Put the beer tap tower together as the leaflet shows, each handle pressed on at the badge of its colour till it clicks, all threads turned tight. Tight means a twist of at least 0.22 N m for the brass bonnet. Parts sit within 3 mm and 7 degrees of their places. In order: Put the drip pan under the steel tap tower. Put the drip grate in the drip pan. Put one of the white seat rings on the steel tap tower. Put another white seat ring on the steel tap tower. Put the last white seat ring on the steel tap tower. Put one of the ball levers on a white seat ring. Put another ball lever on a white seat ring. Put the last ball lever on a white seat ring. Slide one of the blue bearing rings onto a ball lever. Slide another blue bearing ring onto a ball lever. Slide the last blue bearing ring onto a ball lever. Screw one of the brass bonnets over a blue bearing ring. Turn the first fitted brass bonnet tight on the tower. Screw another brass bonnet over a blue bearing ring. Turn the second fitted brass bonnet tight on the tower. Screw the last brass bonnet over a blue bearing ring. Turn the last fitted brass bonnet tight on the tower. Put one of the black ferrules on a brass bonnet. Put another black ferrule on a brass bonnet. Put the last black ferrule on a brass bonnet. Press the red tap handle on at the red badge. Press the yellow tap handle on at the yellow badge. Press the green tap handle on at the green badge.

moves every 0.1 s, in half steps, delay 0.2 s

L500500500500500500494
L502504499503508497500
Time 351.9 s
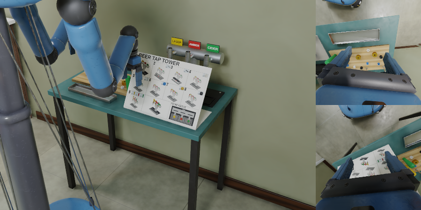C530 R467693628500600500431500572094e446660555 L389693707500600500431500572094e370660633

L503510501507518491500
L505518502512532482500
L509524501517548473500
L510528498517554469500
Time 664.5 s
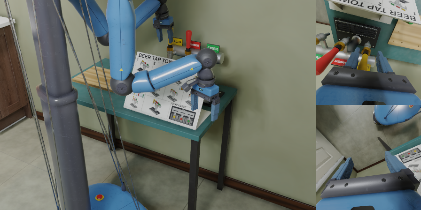C530 R542688547502600500435501576094e466654548 L506668695514598510413507549050e437645651

L399552526499500512500
L399556526495500512500
L400558523493500508500
L402562519492500506500
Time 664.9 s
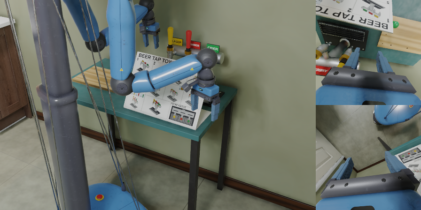C530 R543688547502600500435501576094e466654548 L487678699508599512413502549050e424650647

L411570510492500506500
L422576501494500505500
L445580487494500505500
L466578477496500504500
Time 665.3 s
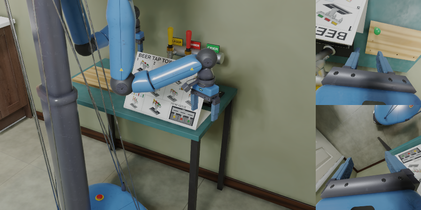C530 R543688547502600500435501576094e466654548 L466692703503600505413500549050e413653642

L480568477496500502500
L489554483496500502500
L495538489
L497524495
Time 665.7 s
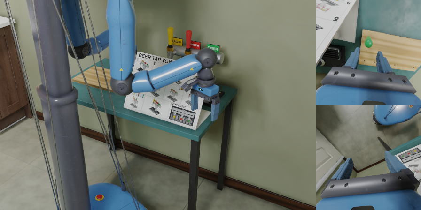C530 R543688547502600500435501576094e466654548 L457707700501600501413500549050e407654636

L499514498
L500506500
hold
hold
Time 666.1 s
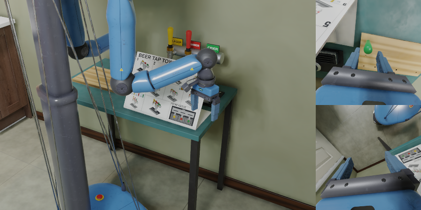C530 R543688547502600500435501576094e466654548 L456715698500600500413500549050e406654635

hold
L500516500
L502536499
L502554499
L500562500
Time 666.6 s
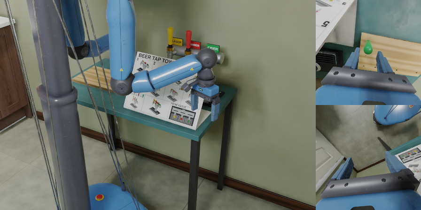C530 R543688547502600500435501576094e465654548 L456716698500600500413500549050e406654635

L500566500
L500564500
L499554498
L500542500500500500460
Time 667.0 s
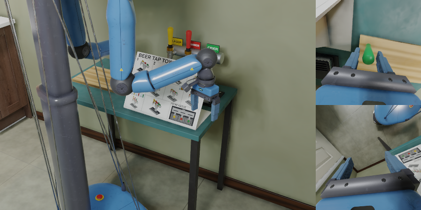C530 R543688547502600500435501576094e465654548 L456730698500600500413500549050e408654636

L500522500500500500460
L500506500500500500460
hold
L499498498500500500463
